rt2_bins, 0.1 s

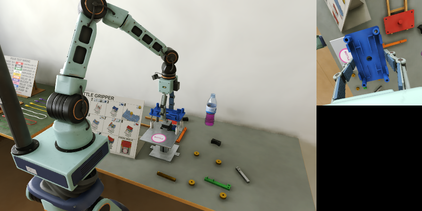R 401 -238 230, 0 1 -100, 100 -2 0, 89. Base. Camera -457 -562 743, 81 35 -46, 40 -92 0

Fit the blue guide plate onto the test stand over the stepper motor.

0 128 128 127 128 128 128 110 128 128 128
